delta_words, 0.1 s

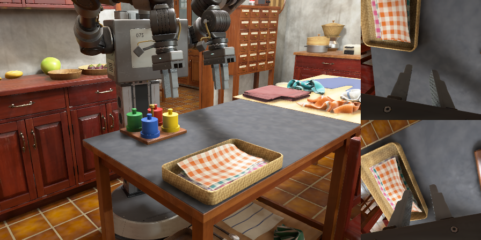R -30 203 906, 9 99 -14, -55 17 82, 30. L 135 203 1016, 10 98 -14, -54 18 82, 30. Base. Camera 418, 0 30 95, 100 1 0

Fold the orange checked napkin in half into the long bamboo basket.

R left 1 up 7 away 5 tipaway 1 cw 1 tipleft 1 open 40 L up 7 away 3 tipaway 1 cw 1 tipleft 1 open 40 B500500500
